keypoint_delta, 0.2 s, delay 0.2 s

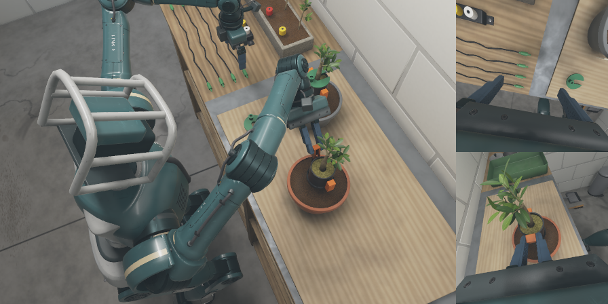R 146 870 460, 26 69 -67, -93 -1 -37, 17. L -59 909 830, 0 100 0, 37 0 -93, 110. Base. Camera 1922, -8 88 46, 100 9 0

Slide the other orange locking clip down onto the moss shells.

R501510499484499494515499507 L500500500 B500500500
